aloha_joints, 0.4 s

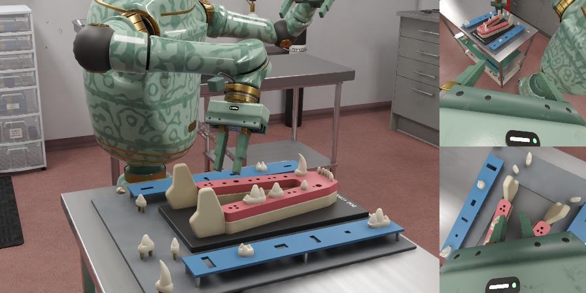R joints 126 78 -121 106 -156 125 79, 428 -545 130, -4 -52 -86, -99 12 -3, 27. L joints 77 38 -27 102 -99 118 -77, 434 133 341, -18 -82 -54, -96 26 -8, 110. Torso joints 289. Base. Camera 736 -1560 531, -29 90 -32, 95 31 1
[1.351, 0.670, -0.466, 1.782, -1.726, 2.063, -1.342, 1.00, 2.206, 1.356, -2.113, 1.855, -2.728, 2.176, 1.386, 0.25, 0.289, 0.000, 0.000, 0.000]

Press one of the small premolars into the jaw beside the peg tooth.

[1.351, 0.670, -0.467, 1.783, -1.727, 2.063, -1.342, 1.00, 2.285, 1.694, -2.058, 2.172, -2.836, 2.087, 0.948, 0.25, 0.289, 0.000, 0.000, 0.000]
